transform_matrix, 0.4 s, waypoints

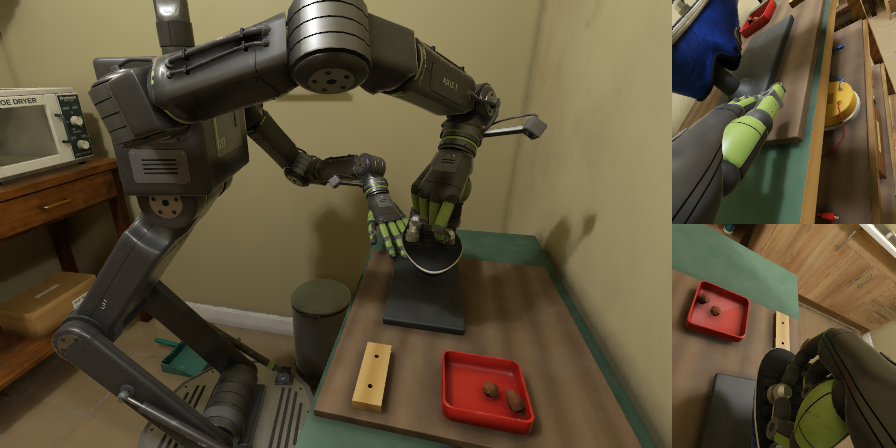R 509 -231 152, 0 0 -100, -54 -84 0, 5, tips 17 33 106, 18 60 108, 6 45 62, -11 43 56, -22 42 51. L 431 38 -4, 5 -15 -99, -30 94 -16, 28, tips 56 -104 74, 26 -141 101, 4 -153 102, -18 -145 97, -40 -123 85. Base. Camera 364 -771 400, -5 92 -38, 100 5 -2
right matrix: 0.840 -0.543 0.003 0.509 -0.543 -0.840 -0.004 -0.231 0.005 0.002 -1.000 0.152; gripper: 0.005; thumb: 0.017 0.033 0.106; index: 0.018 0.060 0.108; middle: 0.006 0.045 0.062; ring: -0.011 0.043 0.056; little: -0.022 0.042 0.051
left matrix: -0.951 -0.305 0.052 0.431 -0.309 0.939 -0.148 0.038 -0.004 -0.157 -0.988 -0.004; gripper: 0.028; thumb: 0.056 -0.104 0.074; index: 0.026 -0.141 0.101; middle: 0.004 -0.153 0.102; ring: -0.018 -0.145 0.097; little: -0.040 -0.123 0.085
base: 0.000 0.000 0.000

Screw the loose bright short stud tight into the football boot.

right matrix: 0.717 -0.697 0.003 0.509 -0.697 -0.717 0.000 -0.231 0.002 -0.002 -1.000 0.150; gripper: 0.000; thumb: 0.018 0.039 0.103; index: 0.020 0.052 0.103; middle: 0.007 0.044 0.063
left matrix: -0.948 -0.319 0.012 0.427 -0.319 0.944 -0.087 0.042 0.016 -0.086 -0.996 -0.016; gripper: 0.013; thumb: 0.056 -0.104 0.075; index: 0.027 -0.144 0.096; middle: 0.004 -0.129 0.122
base: 0.000 0.001 0.001
